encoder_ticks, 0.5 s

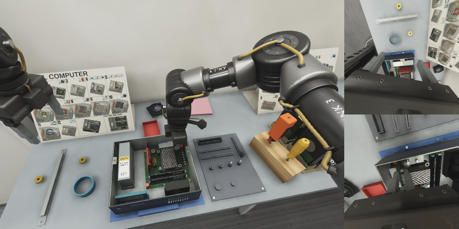R joints 95 3 -115 92 -65 4 82, 502 -41 76, 1 0 -100, -99 -11 -1, 15. L joints 135 44 -122 125 -73 26 -117, 430 311 306, 0 0 -100, 97 -23 0, 87. Torso joints 779. Base. Head -3 47. Camera 130 -4 648, 68 -4 -73, -5 -100 0
3128,2082,739,3090,1310,2088,2981,15,3581,2550,663,3472,1212,2343,714,87,779,0,0,2048,2015,2582

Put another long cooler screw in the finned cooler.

3202,2199,777,3249,1267,2108,3105,20,3581,2549,663,3471,1213,2343,714,87,779,0,0,2048,2016,2583
